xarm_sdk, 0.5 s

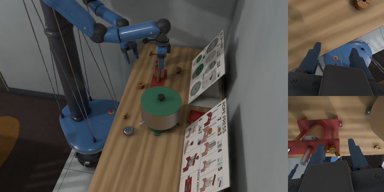R 562 64 225, 0 -1 -100, 47 -88 1, 52. L 318 150 104, 33 -10 -94, -28 -96 0, 64. Base. Camera 1048 -928 1083, -36 60 -71, 86 51 0
right.set_servo_cartesian([562.2, 63.7, 225.0, 179.5, 0.3, 28.2])
right.set_gripper_position(469)
left.set_servo_cartesian([318.3, 150.0, 103.9, 179.8, -20.1, -16.5])
left.set_gripper_position(576)
base.move(0.0, 0.0, 0.0)

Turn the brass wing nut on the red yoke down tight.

right.set_servo_cartesian([580.2, 34.6, 224.1, 179.6, 0.1, 25.8])
right.set_gripper_position(468)
left.set_servo_cartesian([318.9, 149.7, 103.7, 179.8, -19.9, -16.5])
base.move(0.1, 0.0, 0.0)
